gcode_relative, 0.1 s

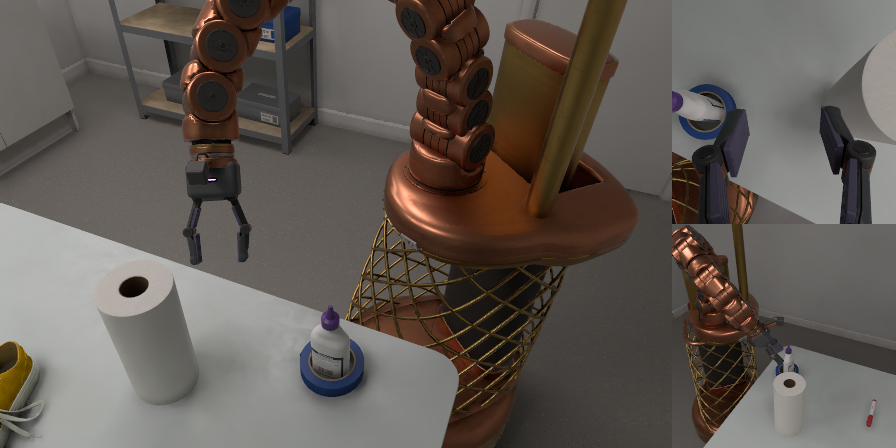R 565 189 1006, 16 55 -82, 95 -31 -2, 56. Camera 613 760 1534, -29 -70 -65, -93 37 1

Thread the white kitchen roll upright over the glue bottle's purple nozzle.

G91 G1 X14.6 Y-2.8 Z4.6 A-0.7 B0.1 C-3.7 S55.9
